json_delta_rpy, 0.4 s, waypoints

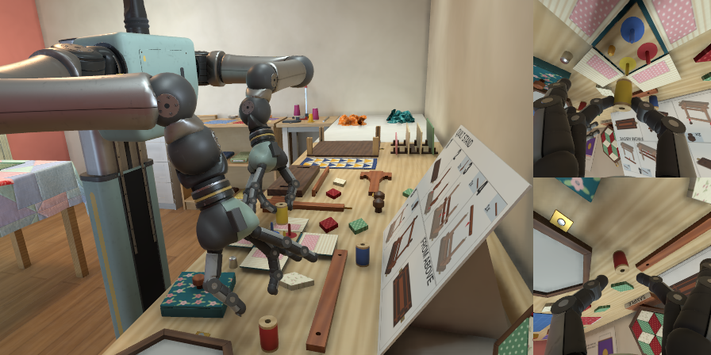R 585 -421 83, 40 -9 -91, 52 84 14, 41, tips 0 -30 144, 23 102 129, 0 29 146, -23 102 129. L 507 -132 110, 37 -35 -86, 63 77 -5, 20, tips 0 20 145, 23 -79 145, 0 -17 146, -23 -78 145. Camera 813 -830 397, -41 87 -28, 91 41 -6

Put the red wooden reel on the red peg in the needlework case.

{"right": {"position": {"x": 10.6, "y": -4.0, "z": -30.0}, "thumb": {"thumb_x": 0.0, "thumb_y": 0.2, "thumb_z": 0.0}, "index": {"index_x": 0.0, "index_y": 0.1, "index_z": -0.1}, "middle": {"middle_x": 0.0, "middle_y": -1.0, "middle_z": 0.0}, "ring": {"ring_x": 0.0, "ring_y": 0.1, "ring_z": -0.1}}, "left": {"position": {"x": 4.6, "y": 2.1, "z": -20.0}, "rotation": {"roll": -0.1, "pitch": -0.2, "yaw": 0.3}, "grip": 0.05, "thumb": {"thumb_x": 0.0, "thumb_y": -7.0, "thumb_z": -2.0}, "index": {"index_x": 0.0, "index_y": 0.4, "index_z": 0.2}, "middle": {"middle_x": 0.0, "middle_y": 10.0, "middle_z": -3.0}, "ring": {"ring_x": 0.0, "ring_y": -0.5, "ring_z": 0.0}}}
